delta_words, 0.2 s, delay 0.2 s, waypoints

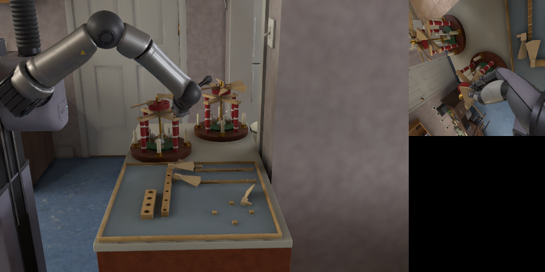R -93 370 1330, -40 -14 90, 11 97 20, 0, tips 12 34 104, 19 43 106, 5 45 105, -8 36 47. Base. Camera 598, 0 35 94, 100 1 0

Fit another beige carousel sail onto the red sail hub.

R right 10 down 6 away 42 tipaway 7 cw 3 tipright 3t502516494i499492496m500493497r500499501 B500500500
